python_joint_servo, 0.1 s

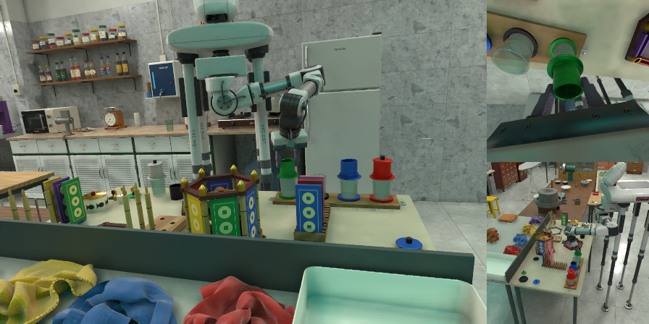R joints -95 101 97 123 71 98 145, 485 212 135, -41 -5 -91, 14 -99 -1, 51. Torso joints 645. Base. Camera 1581 83 416, -97 -2 -24, 0 100 -8
arm.servo_j([-1.650, 1.767, 1.697, 2.154, 1.237, 1.708, 2.530])
arm.gripper.move(0.051)
torso.move(0.645)
base.move(0.000, 0.000, 0.000)

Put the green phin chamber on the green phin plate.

arm.servo_j([-1.651, 1.767, 1.697, 2.152, 1.236, 1.708, 2.532])
arm.gripper.move(0.063)
